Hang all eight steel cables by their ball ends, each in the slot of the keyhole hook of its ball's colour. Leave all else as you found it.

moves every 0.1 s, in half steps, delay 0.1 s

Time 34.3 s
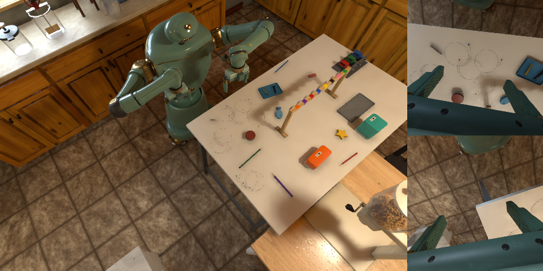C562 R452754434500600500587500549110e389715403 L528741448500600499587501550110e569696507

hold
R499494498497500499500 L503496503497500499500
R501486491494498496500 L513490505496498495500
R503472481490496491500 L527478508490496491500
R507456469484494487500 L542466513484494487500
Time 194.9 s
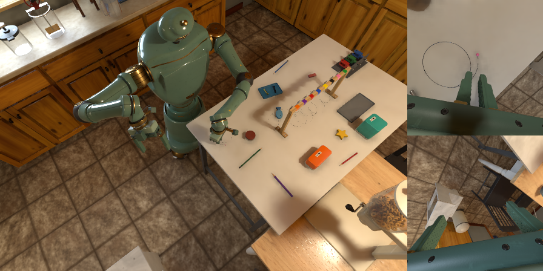C562 R439712348528588460594466491110e362697386 L505784390500600500449500414013e540733453

L511520491500496500500
L508522492500496500500
L503518497
L502512499
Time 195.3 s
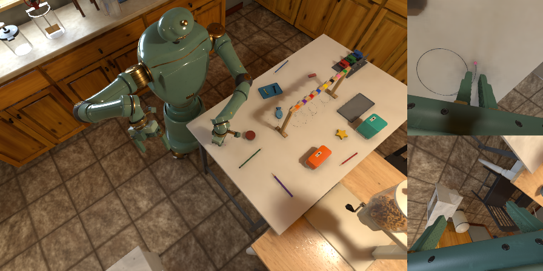C562 R439712348528588460594466491110e362697386 L507788388500600500451500413013e538736453

hold
hold
L500502500500500500497
hold
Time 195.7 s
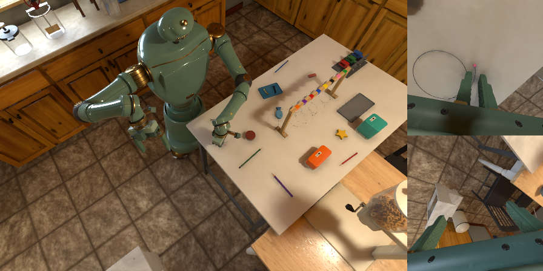C562 R439712348528587460594466492110e362697386 L508789388500600500451500413013e538737453

hold
L498502501499500498497
hold
L499502503500500500497
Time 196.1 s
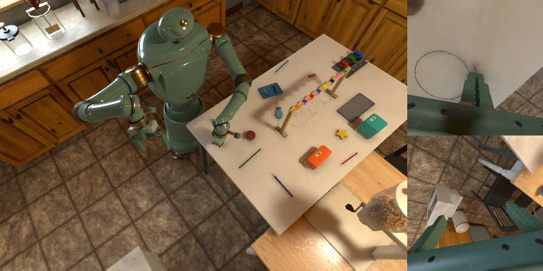C562 R439712348528588460594466492110e362697386 L508789387500600500452500412004e538736453

hold
hold
hold
hold
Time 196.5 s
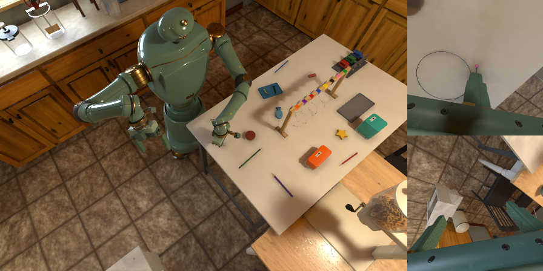C562 R439712348528588460594466491110e362697386 L508789388500600500452500412000e538736453

L501494502
L499482503498500501500
L500462504497502499500
L502444506495502498500
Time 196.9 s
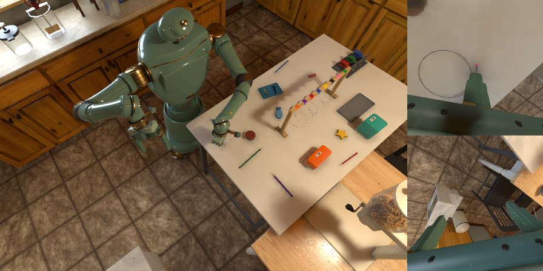C562 R439712348528588460594466491110e362697386 L508787388500600499451499413000e539736453

L503424507492502497500
L504404509490504497500
L504390509489504494500
L504380509486506493500
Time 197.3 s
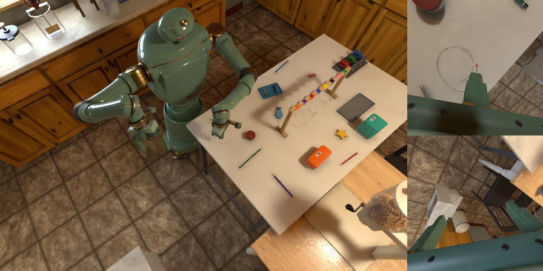C562 R439712348528588460594466492110e362697386 L509768389502600492449494414000e544727454

L505374511484506493500
L505370511482508492500
L506368508481508491500e508422514
L504370509481506491500e501426513
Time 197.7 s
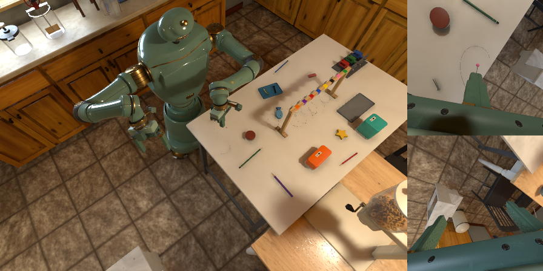C562 R439712348528588460594466492110e362697386 L510740391507597478444486418000e549709456

L503388507484506492500
L502412506486506493500
L502440504491502495500
L501464502495502498500
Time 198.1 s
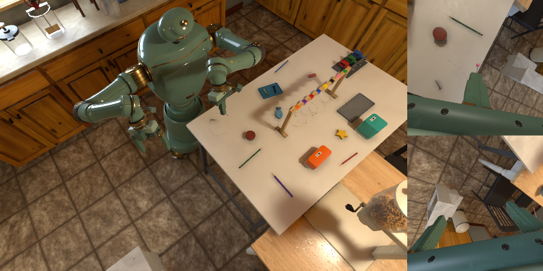C562 R439712348528588460594466491110e362697386 L511717392512593466440480423000e549695459

L500482500
hold
hold
hold
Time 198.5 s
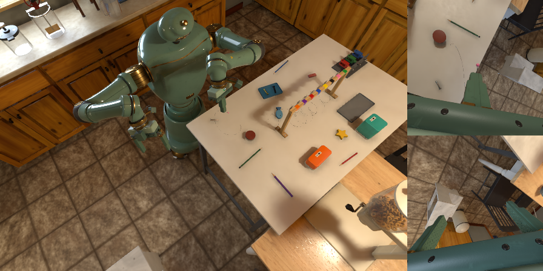C562 R439712348528588460594466491110e362697386 L511714392512593465439479423000e548692460

hold
hold
hold
hold
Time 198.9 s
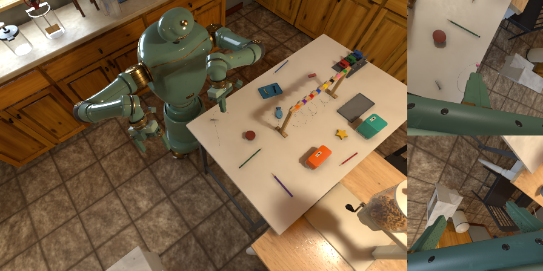C562 R439712348528588460594466492110e362697386 L511714392512593465439479423000e548692460

hold
hold
hold
hold
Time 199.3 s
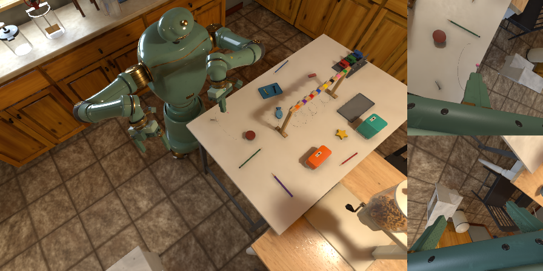C562 R439712348528588460594466492110e362697386 L511714392512593465439479423000e548692460

hold
hold
hold
hold
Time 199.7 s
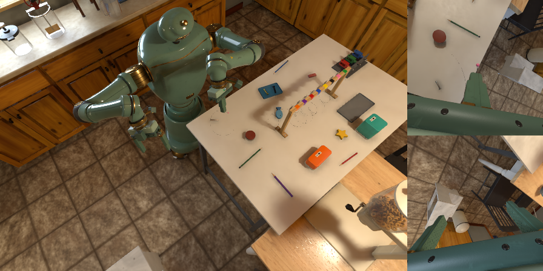C562 R439712348528588460594466492110e362697386 L511714392512593465439479423000e548692460

hold
L506500508
L515500515499500498500
L530500525501502497500
